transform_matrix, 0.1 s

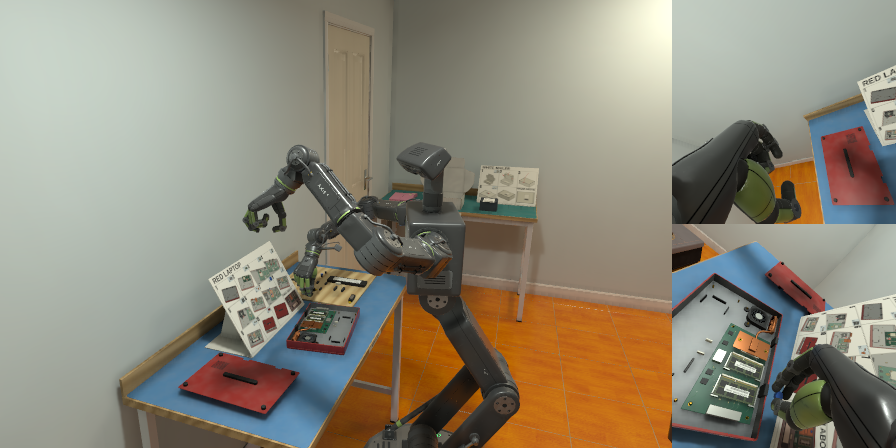R 462 -157 102, 0 -1 -100, 34 94 -1, 4, tips 15 36 124, 24 56 126, 6 54 125, -10 42 59, -21 40 54. L 482 357 504, -1 1 -100, -100 -9 1, 18, tips 17 -23 106, 17 -70 108, 6 -43 74, -10 -40 66, -22 -39 60. Base. Camera 176 1491 877, 10 -95 -29, -99 -11 0
right matrix: -0.941 0.338 0.004 0.462 0.338 0.941 -0.008 -0.157 -0.007 -0.006 -1.000 0.102; gripper: 0.004; thumb: 0.015 0.036 0.124; index: 0.024 0.056 0.126; middle: 0.006 0.054 0.125; ring: -0.010 0.042 0.059; little: -0.021 0.040 0.054
left matrix: 0.086 -0.996 -0.009 0.482 -0.996 -0.086 0.007 0.357 -0.008 0.009 -1.000 0.504; gripper: 0.018; thumb: 0.017 -0.023 0.106; index: 0.017 -0.070 0.108; middle: 0.006 -0.043 0.074; ring: -0.010 -0.040 0.066; little: -0.022 -0.039 0.060
base: 0.000 0.000 0.000

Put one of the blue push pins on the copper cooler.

right matrix: -0.971 0.238 0.004 0.464 0.238 0.971 -0.005 -0.103 -0.005 -0.004 -1.000 0.096; gripper: 0.000; thumb: 0.015 0.041 0.122; index: 0.023 0.054 0.125; middle: 0.006 0.051 0.123; ring: -0.010 0.041 0.060
left matrix: 0.086 -0.996 -0.009 0.482 -0.996 -0.086 0.008 0.357 -0.008 0.009 -1.000 0.504; gripper: 0.019; thumb: 0.017 -0.023 0.107; little: -0.021 -0.039 0.060
